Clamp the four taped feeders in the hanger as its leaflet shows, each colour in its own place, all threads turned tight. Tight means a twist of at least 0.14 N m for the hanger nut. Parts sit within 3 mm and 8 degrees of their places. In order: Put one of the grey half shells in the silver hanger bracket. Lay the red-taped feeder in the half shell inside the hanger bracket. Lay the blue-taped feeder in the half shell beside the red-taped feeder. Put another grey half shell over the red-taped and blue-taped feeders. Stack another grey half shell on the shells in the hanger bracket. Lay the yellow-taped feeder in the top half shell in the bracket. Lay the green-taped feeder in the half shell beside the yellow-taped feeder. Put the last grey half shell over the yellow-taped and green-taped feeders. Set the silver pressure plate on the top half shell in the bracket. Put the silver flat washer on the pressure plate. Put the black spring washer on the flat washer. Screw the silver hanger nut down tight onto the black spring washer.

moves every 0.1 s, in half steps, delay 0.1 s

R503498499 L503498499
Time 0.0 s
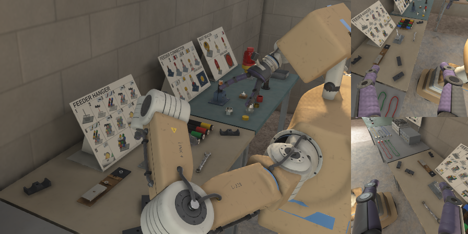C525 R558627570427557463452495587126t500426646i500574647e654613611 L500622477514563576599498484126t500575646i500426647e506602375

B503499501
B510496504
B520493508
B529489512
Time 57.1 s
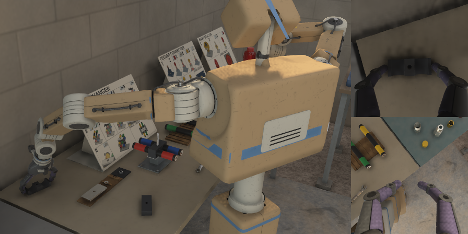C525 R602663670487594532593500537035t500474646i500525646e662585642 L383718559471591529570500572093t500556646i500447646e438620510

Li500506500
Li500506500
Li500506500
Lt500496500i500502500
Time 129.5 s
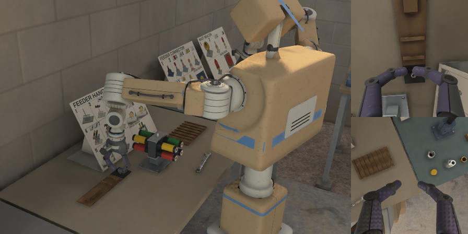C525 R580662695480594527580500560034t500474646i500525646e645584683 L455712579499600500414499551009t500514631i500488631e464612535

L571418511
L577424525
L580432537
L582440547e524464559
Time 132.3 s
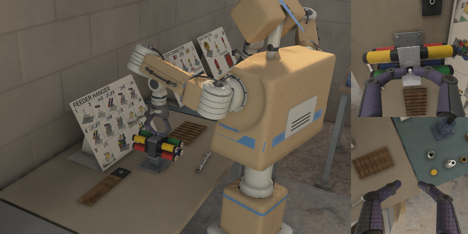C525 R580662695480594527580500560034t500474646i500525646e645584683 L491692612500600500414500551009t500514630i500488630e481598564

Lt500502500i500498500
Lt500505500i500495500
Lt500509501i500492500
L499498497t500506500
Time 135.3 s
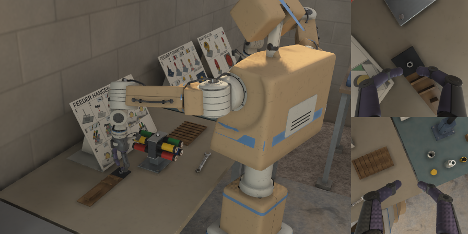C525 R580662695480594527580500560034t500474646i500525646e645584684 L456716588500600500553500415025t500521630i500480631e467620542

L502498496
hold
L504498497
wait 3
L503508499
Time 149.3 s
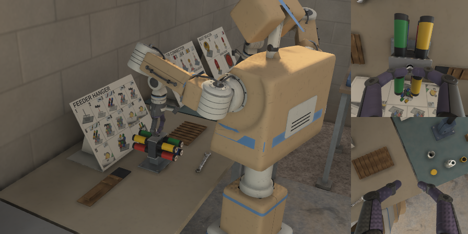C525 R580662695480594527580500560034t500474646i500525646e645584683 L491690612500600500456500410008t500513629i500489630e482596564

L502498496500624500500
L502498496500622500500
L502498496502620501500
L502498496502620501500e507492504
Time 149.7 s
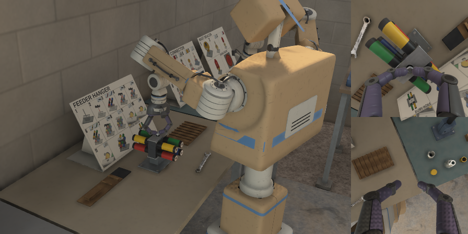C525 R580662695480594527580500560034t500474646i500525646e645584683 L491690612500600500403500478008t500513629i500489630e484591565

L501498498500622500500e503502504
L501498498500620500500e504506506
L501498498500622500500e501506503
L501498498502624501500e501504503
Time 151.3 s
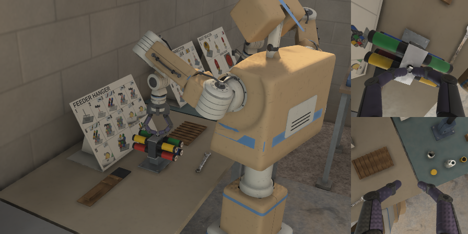C525 R580662695480594527580500560034t500474646i500525646e645584683 L491690612500600500599500486008t500513629i500488630e487587566

hold
hold
hold
Lt500496498i500507497
Lt500501500i500501500
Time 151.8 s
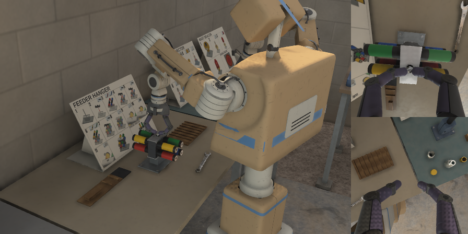C525 R580662695480594527580500560034t500474646i500525646e645584683 L491690612500600500594500465008t500513629i500488630e488586567

Lt500502500i500498500
Lt500505500i500496500
Lt500505500i500496499
Lt500503500i500497500
Li500498500
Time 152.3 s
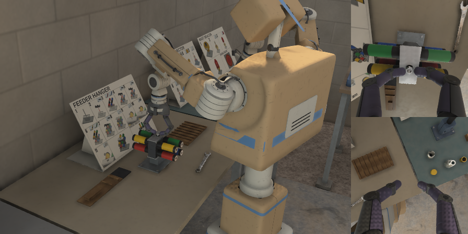C525 R580662695480594527580500560034t500474646i500525646e645584683 L491690612500600500594500465016t500517629i500485630e488586567

Li500498500
L499498497500474500500
L499498497500428500500i500499500
L500498496500392500500
L500498496502378501500t500501501
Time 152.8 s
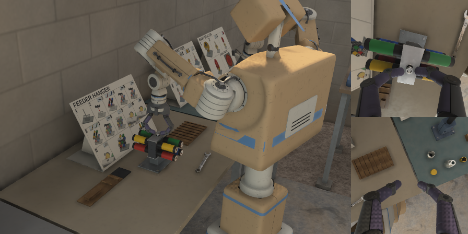C525 R580662695480594527580500560034t500474646i500525646e645584683 L491690612500600500599500487019t500518629i500483630e487588566

L500498496502378501500
L500498496500380500500
L502498496501378498500
L502498496500376500500
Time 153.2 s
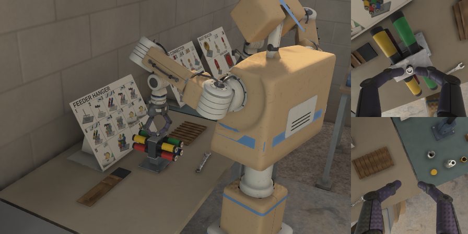C525 R580662695480594527580500560034t500474646i500525646e645584683 L491690612500600500574500567020t500519630i500483630e483593565

L500498496500376500500
L502498496500380500500
L502498496500378500500e497518501
L502498496500378500500e503506504
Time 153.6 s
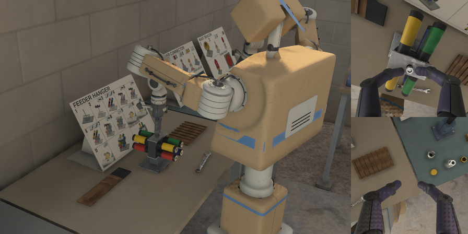C525 R580662695480594527580500560034t500474646i500525646e645584683 L491691612500600500495500600020t500519630i500483630e480599563

L502496496500378500500e504498504
L502496496500378500500
L501498498500380500500e503500504
L499500497500380500500e504498504
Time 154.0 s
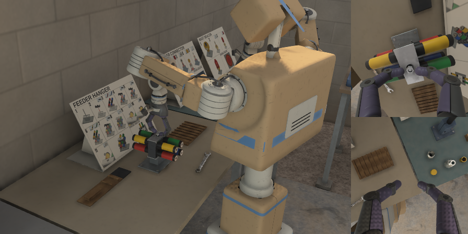C525 R580662695480594527580500560034t500474646i500525646e645584683 L492690612500600500420500560020t500519630i500483630e480600563

L499498497500378500500e504498504
L502496496501378498500e503504504
L502496496501380498500e503504504
L500498496500380500500e504498504
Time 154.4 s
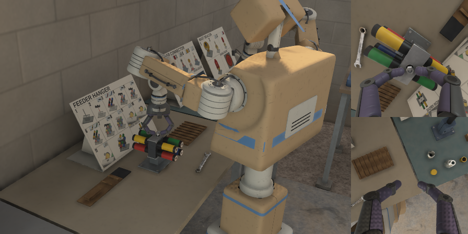C525 R580662695480594527580500560034t500474646i500525646e645584683 L491690612500600500403500477020t500519630i500483630e480599564

L499498497500376500500
L499496497500378500500e503504504
L499498497500376500500e503502504
L499498497500378500500e503502504
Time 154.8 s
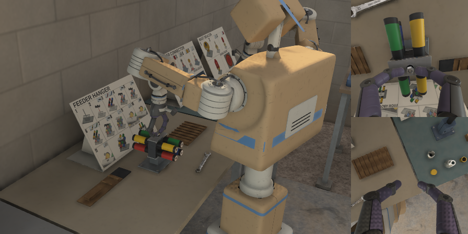C525 R580662695480594527580500560034t500474646i500525646e645584683 L491690612500600500455500411020t500519630i500483630e480600564

L500498496500402500500
L500498496500452500500
L500498496502486501500
hold
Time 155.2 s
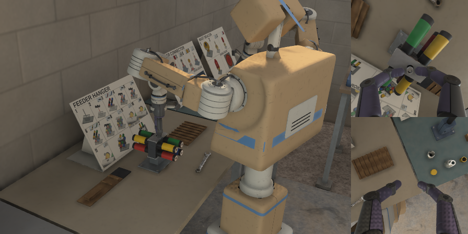C525 R580662695480594527580500560034t500474646i500525646e645584683 L491690612500600500518500402020t500519630i500483630e480601564

hold
hold
Lt500495500i500504501
hold
Lt500495500i500505501
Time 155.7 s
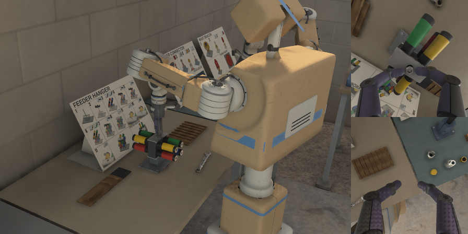C525 R580662695480594527580500560034t500474646i500525646e645584683 L491690612499600500519500402019t500518630i500483630e480601564

Lt500496500i500505500
Lt500502500i500506500
Lt500500499i500503498
Lt500497497i500508495
Lt500492495i500512492
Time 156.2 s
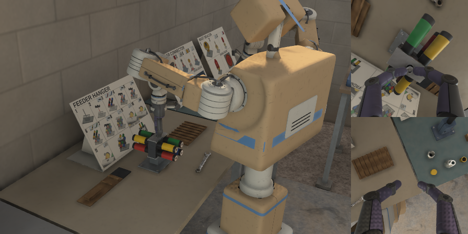C525 R580662695480594527580500560034t500474646i500525646e645584683 L491690613499600500519500402011t500515630i500488632e480601564

L502498496500526500500t500491495i500513492
L502498496500572500500t500491496i500513493e510482507
L502498496500608500500
L502498496500618500500
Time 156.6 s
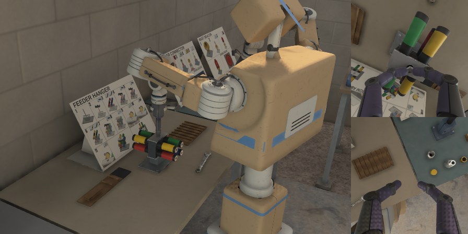C525 R580662695480594527580500560034t500474646i500525646e645584683 L491691612500600500495500400008t500513629i500489630e481599564

L502498496500620500500i500514492
L502498496500622500500
L502498496500622500500e516474508
L502498496500618500500
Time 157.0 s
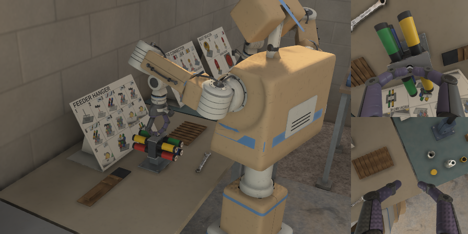C525 R580662695480594527580500560034t500474646i500525646e645584683 L491690612500600500421500439008t500513630i500489631e482595564

L502498496500620500500
L502498496500622500500e510490507
L502498496500622500500e503500504
L501498498502622501500e501504503
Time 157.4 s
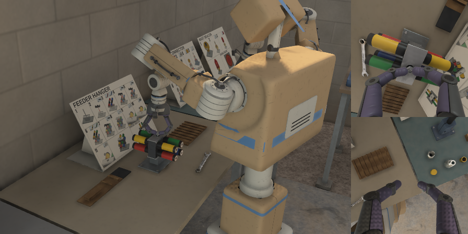C525 R580662695480594527580500560034t500474646i500525646e645584683 L491690612500600500402500520008t500513630i500489631e485590565

L501500498502620501500e500502500
L501500498500620500500e501506503
L501498498500620500500e501504503
L501498498500620500500e503502504
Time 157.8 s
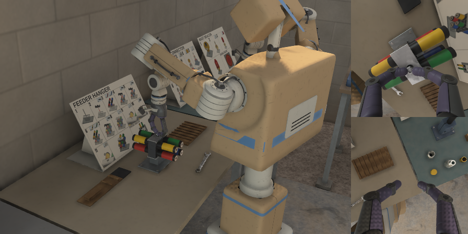C525 R580662695480594527580500560034t500474646i500525646e645584683 L491690612500600500453500588008t500513630i500489631e485590565

L501500498502620501500e501504503
L501500498502620501500e499506502
L501500498500620500500e501506503
L501498498500622500500e503504504
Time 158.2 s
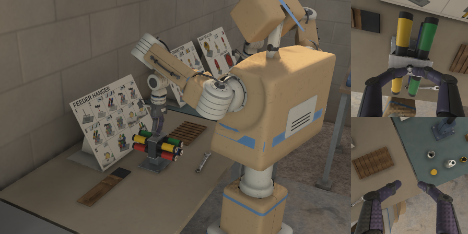C525 R580662695480594527580500560034t500474646i500525646e645584683 L491691612500600500536500593008t500513630i500489631e485590565

L501498498500622500500e501506503
L504500497500620500500e501504503
L504500497500622500500e503502504
L502500496500620500500
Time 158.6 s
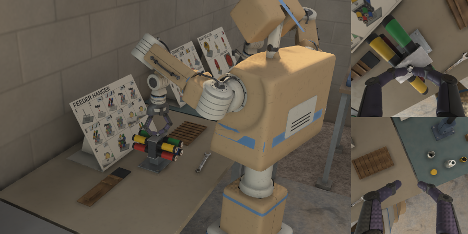C525 R580662695480594527580500560034t500474646i500525646e645584683 L491691612500600500595500532008t500513630i500489631e485590566

L502500496500598500500
L502500496500548500500
hold
hold
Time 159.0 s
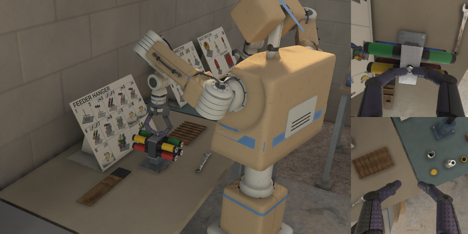C525 R580662695480594527580500560034t500474646i500525646e645584683 L491691612500600500595500468008t500513630i500489631e487588566

Lt500494496i500511494
Lt500498499i500504498
Lt500501500i500499500
Lt500504500i500497500
Lt500506501i500495500
Lt500506500i500494499
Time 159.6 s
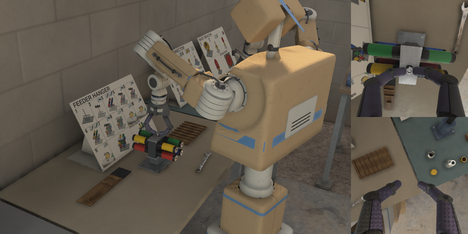C525 R580662695480594527580500560034t500474646i500525646e645584683 L491691612500600500595500467012t500515630i500486631e487588566

Lt500503500
L499496497i500498500
L499496497500492500500t500499500
L499496497500452500500
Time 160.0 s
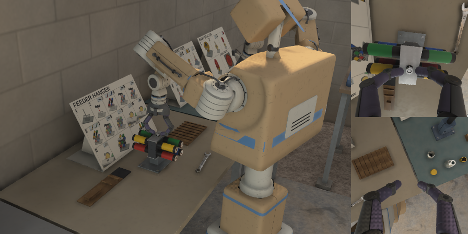C525 R580662695480594527580500560034t500474646i500525646e645584683 L491691612500600500595500468021t500519630i500481630e487588566

L500498496503408499500i500501500
L500498496503384499500
L501498494500380500500
L502498496498378499500
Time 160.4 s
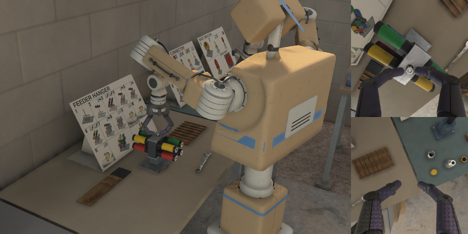C525 R580662695480594527580500560034t500474646i500525646e645584683 L491691612500600501595500532020t500518630i500482631e484591565

L502498496500380500500
L502498496500380500500
L502498496500380500500
L502498496500380500500
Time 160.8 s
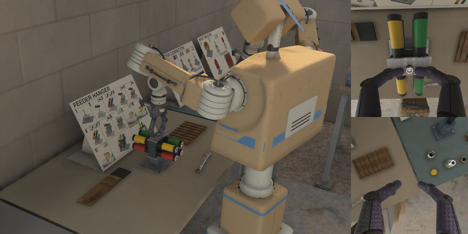C525 R580662695480594527580500560034t500474646i500525646e645584683 L491691612500600500537500593020t500518630i500482631e481597564

L500498496500378500500e499512502
L502498496500378500500e503502504
L502496496500378500500e504498504
L502498496500380500500e503502504
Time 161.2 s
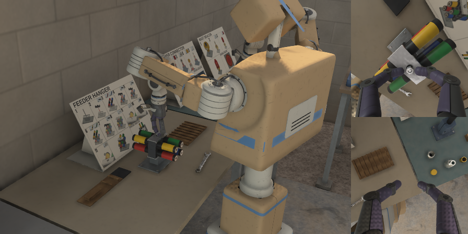C525 R580662695480594527580500560034t500474646i500525646e645584683 L491691612500600500453500588020t500518630i500482631e480599563

L501498498500378500500e501506503
L501498498500380500500e503502504
L499498497500380500500e503502504
L499498497500380500500e503500504
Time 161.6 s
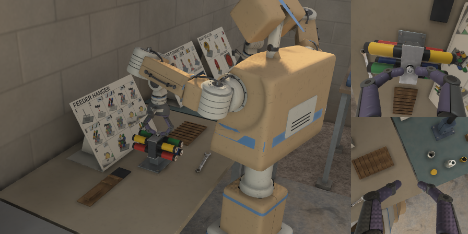C525 R580662695480594527580500560034t500474646i500525646e645584683 L491691612500600500402500520020t500518630i500482631e480600564

L502498496501380498500e503504504
L502496496501380498500e504502504
L500498496500378500500e504500504
L499498497500380500500e503502504
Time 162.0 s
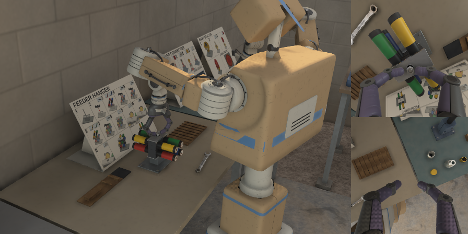C525 R580662695480594527580500560034t500474646i500525646e645584683 L491691612500600500422500437020t500518630i500482631e480600564

L499496497500380500500e503502504
L499498497500378500500e503502504
L500498496500386500500e504500504
L500498496500428500500
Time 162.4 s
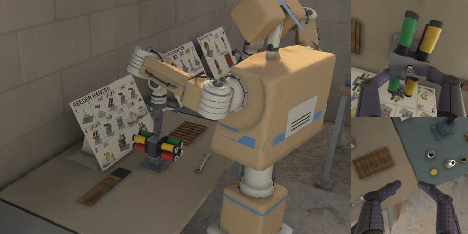C525 R580662695480594527580500560034t500474646i500525646e645584683 L491691613500600500496500400020t500518630i500482631e481600564

L500496496501470498500
hold
hold
Lt500495500i500505500
